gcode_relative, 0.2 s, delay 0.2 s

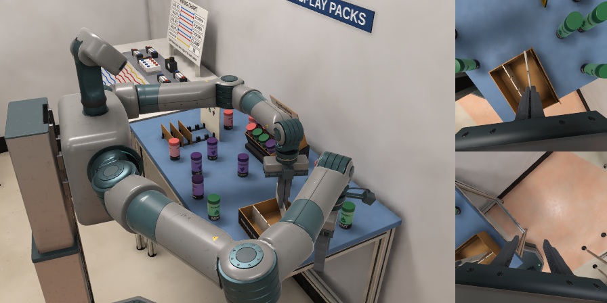R 523 -439 197, 0 0 -100, -63 -77 0, 66. L 564 -133 123, 0 0 -100, 97 -25 0, 2. Base. Camera 24 -1156 1025, 28 80 -53, 94 -33 0

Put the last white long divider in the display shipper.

T2 G91 G1 X-0.3 Y0.3 Z-13.8 A0.0 B0.0 C0.7 S0.0
